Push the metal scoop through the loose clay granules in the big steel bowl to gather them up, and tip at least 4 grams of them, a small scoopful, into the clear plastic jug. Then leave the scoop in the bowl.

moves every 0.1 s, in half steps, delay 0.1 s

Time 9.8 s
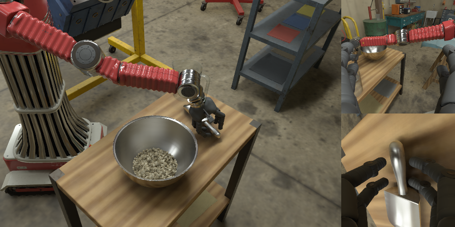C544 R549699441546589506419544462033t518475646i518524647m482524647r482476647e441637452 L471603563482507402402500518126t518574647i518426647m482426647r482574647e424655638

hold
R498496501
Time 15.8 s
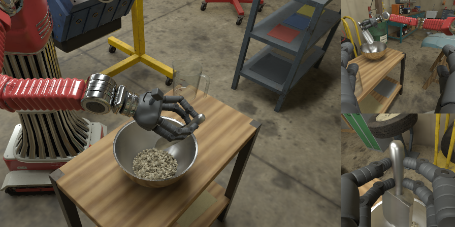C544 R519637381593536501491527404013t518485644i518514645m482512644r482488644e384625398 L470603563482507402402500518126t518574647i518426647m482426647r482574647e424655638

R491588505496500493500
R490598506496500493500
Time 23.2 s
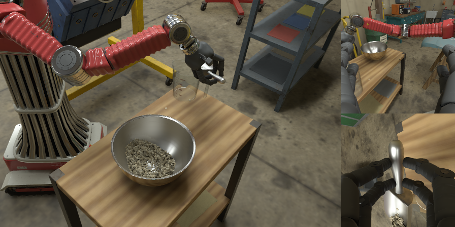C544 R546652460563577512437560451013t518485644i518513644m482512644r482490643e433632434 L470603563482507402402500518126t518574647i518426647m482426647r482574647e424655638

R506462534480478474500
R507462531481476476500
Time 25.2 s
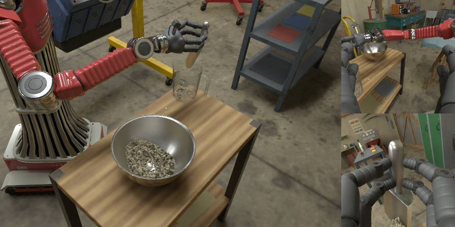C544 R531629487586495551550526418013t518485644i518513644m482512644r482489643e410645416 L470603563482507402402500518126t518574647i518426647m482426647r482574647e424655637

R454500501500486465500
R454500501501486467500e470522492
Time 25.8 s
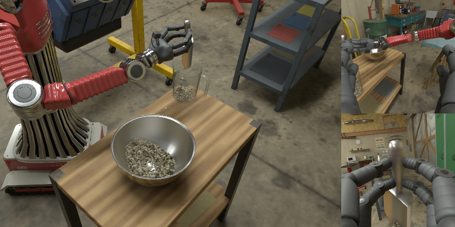C544 R519629487574471560565509424013t518485644i518513644m482512644r482489643e403649414 L470603563482507402402500518126t518574647i518426647m482426647r482574647e423655638

R494496501500498496500
hold
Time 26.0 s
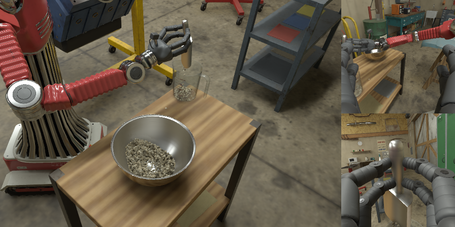C544 R518629487573469561566507425013t518485644i518513644m482512644r482489643e402650414 L470603563482507402402500518126t518574647i518426647m482426647r482574647e423655637

R499496498500500500500
hold
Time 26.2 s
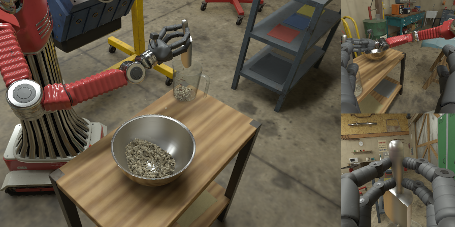C544 R518629487573468561566507425013t518485644i518513644m482512644r482489643e402649413 L470603563482507402402500518126t518574647i518426647m482426647r482574647e423655637

hold
hold
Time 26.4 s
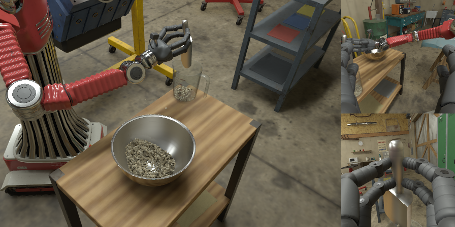C544 R518629487573469561566507425013t518485644i518513644m482512644r482489643e402649413 L470603563482507402402500518126t518574647i518426647m482426647r482574647e423655638

hold
hold
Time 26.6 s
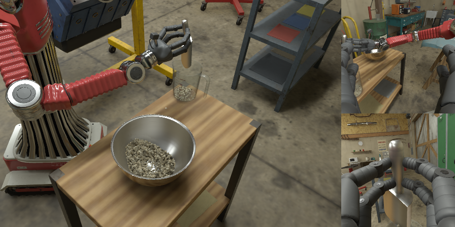C544 R518629487573469561566507425013t518485644i518513644m482512644r482489643e402649413 L470603563482507402402500518126t518574647i518426647m482426647r482574647e423655638

hold
Rt501529484i499458468m499458467r499537475
hold
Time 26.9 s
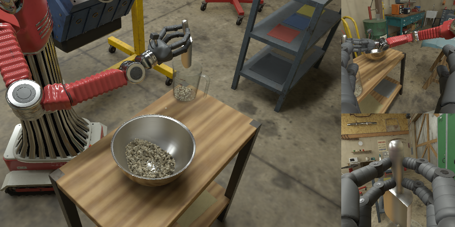C544 R518629487573469561566507425013t518485644i518513644m482512644r482489643e402649413 L470603563482507402402500518126t518574647i518426647m482426647r482574647e423655638

hold
R503494501499502503500
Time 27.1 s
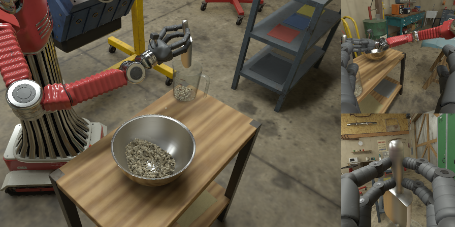C544 R518629487573469561566508425013t519485644i518513644m482512644r482489643e402649413 L470603563482507402402500518126t518574647i518426647m482426647r482574647e423655638

R512490500501504509500
R523484500501508518500
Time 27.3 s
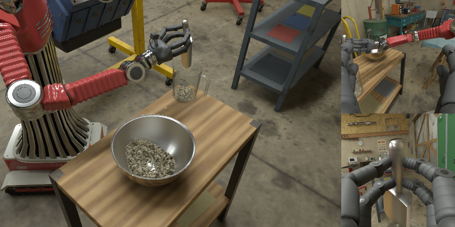C544 R519629487574470560565508424013t519485644i518513644m482512644r482489643e403649414 L470603563482507402402500518126t518574647i518426647m482426647r482574647e423655638

R532482500502512527500
R538480501500514532500
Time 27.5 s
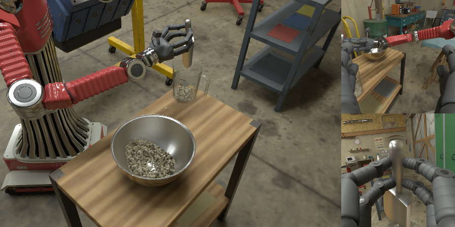C544 R521628487577474558563512423013t519485644i518513644m482512644r482489643e404649414 L470603563482507402402500518126t518574647i518426647m482426647r482574647e423655638

R539478500500514532500
R543476498500516532500
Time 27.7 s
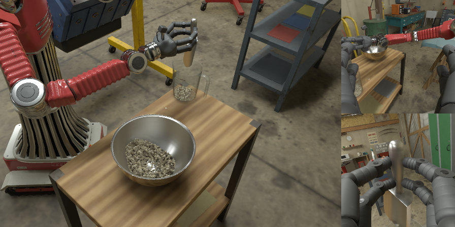C544 R527626487583485553555521419013t519485644i518513644m482512644r482489643e408649417 L470603563482507402402500518126t518574647i518426647m482426647r482574647e423655638

R543478498501516534500
R537478492503518533500
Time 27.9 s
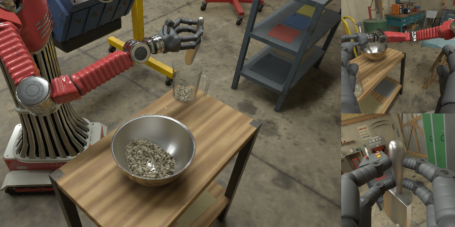C544 R532625487587495549548527417013t519485644i518513644m482512644r482489643e412648420 L470603563482507402402500518126t518574647i518426647m482426647r482574647e423655638

R528480481502520531500
R507490457504524527500
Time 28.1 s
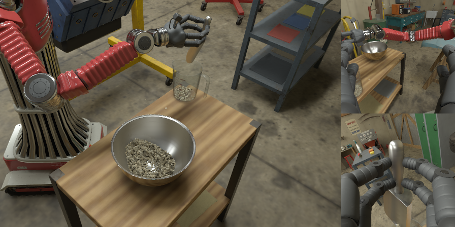C544 R536623486590505543539533414013t519485644i518513644m482512644r482489643e416648423 L471603563482507402402500518126t518574647i518426647m482426647r482574647e423655638

R484496426506528522500
R464504403507532519500
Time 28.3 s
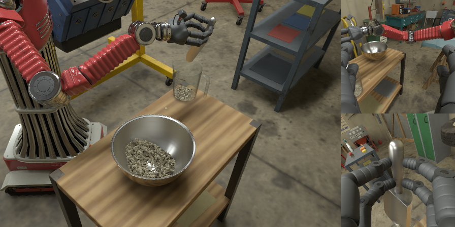C544 R536623480593514535527538412013t519485644i518513644m482512644r482489644e415647421 L471603564482507402402500518126t518574647i518426647m482426647r482574647e423655638

R457504398507532517500
R456506396508532514500e451486457
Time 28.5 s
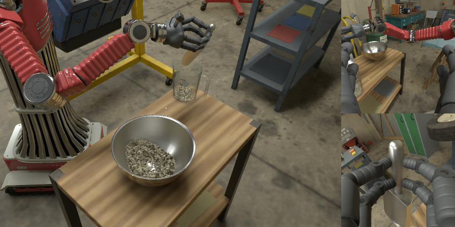C544 R534624472595518527518541410013t519485644i518513644m482512644r482489644e413647419 L470603563482507402402500518126t518574647i518426647m482426647r482574647e423655638

R458508400508532514500
R459508399506532515500
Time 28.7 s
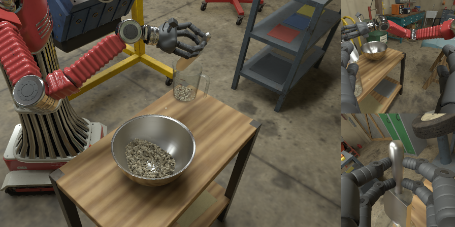C544 R528625458596523514502545411013t519485644i518513644m482512644r482489644e405645413 L470603563482507402402500518126t518574647i518426647m482426647r482574647e424655638

R457506398506532515500
R456508396506532515500
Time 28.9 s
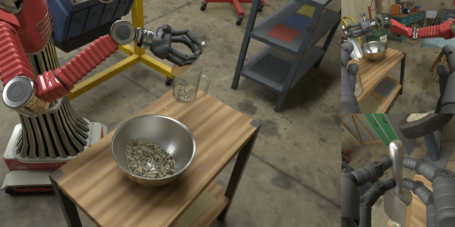C544 R525626450596527506493546412013t519485644i518513644m482512644r482489644e403644411 L471603563482507402402500518126t518574647i518426647m482426647r482574647e424655637

R457510395508532514500
R458512397507532517500
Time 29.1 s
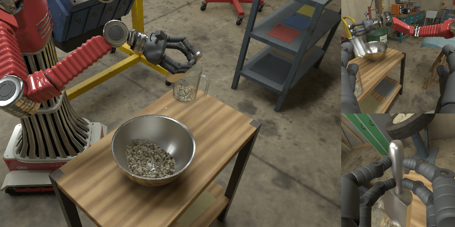C544 R520627439595532496480548414013t519485644i518513644m482512644r482489644e398641407 L470603563482507402402500518126t518574647i518426647m482426647r482574647e424655637

R458512397507532517500
R458512397506532515500
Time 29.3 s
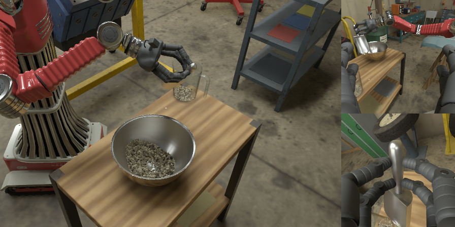C544 R516629428592537486468549419013t519485644i518513644m482512644r482489644e393638404 L470603563482507402402500518126t518574647i518426647m482426647r482574647e424655638

R457514395508534514500
R459514399508532514500
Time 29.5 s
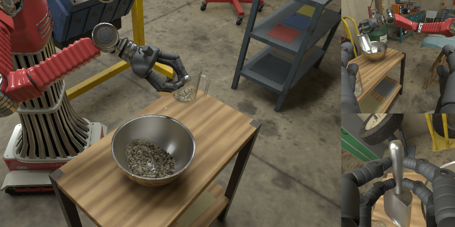C544 R512631416587543477456549424013t519485644i518513644m482512644r482489644e389634401 L470603563482507402402500518126t518574647i518426647m482426647r482574647e424655637

R459514399506532515500
R459516399506532515500
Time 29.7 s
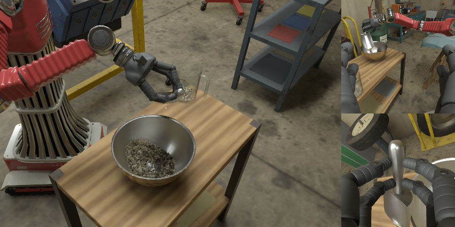C544 R508633405582548468446549432013t519485644i518513644m482512644r482489644e385630399 L470603563482507402402500518126t518574647i518426647m482426647r482574647e424655637

R459518399509532516500
R463540413508528514500
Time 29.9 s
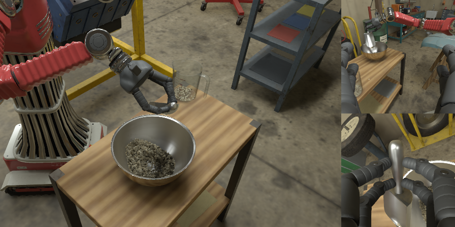C544 R502636392573554459433546442013t519485644i518513644m482512644r482489644e381624398 L470603563482507402402500518126t518574647i518426647m482426647r482574647e424655638

R475566441509520511500
R484590468511512507500
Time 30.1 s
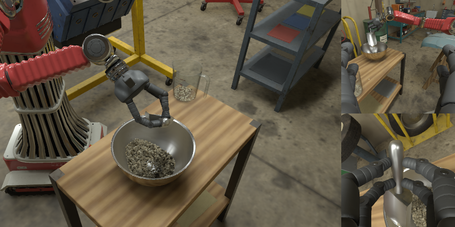C544 R499639385568558455427545448013t519485644i518513644m482512644r482489644e380623397 L470603563482507402402500518126t518574647i518426647m482426647r482574647e424655638

R491602489512506505500
R494600501510502501500
